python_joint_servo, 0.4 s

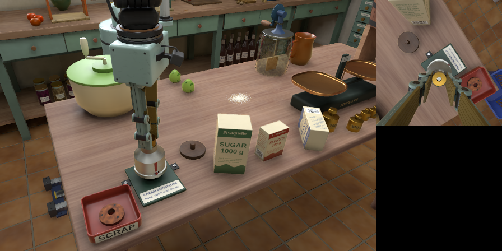R joints 16 47 83 0 50 116, 891 -250 139, 0 0 -100, 74 -67 0, 34. Torso joints 149. Camera 1420 -435 555, -72 40 -57, 48 88 2
arm.servo_j([0.284, 0.822, 1.450, 0.007, 0.866, 2.021])
arm.gripper.move(0.034)
torso.move(0.149)

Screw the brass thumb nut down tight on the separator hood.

arm.servo_j([0.283, 0.821, 1.452, 0.003, 0.862, 2.693])
arm.gripper.move(0.000)
